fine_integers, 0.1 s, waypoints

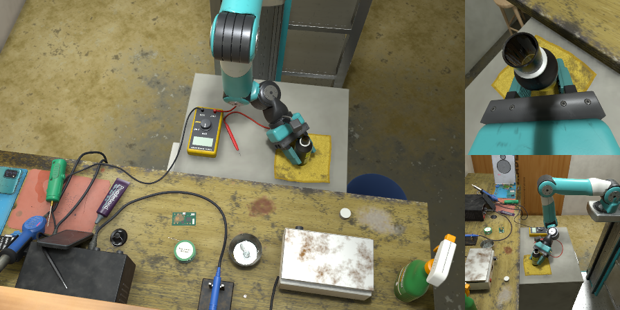R 638 71 759, 58 62 -53, 73 -69 0, 43. Camera 1203 -37 1814, -46 -7 -89, -12 99 -1
63824,7131,75895,-22537,-9718,-12548,4347

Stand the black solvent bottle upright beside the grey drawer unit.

63825,7141,75695,-22561,-9747,-12515,7147
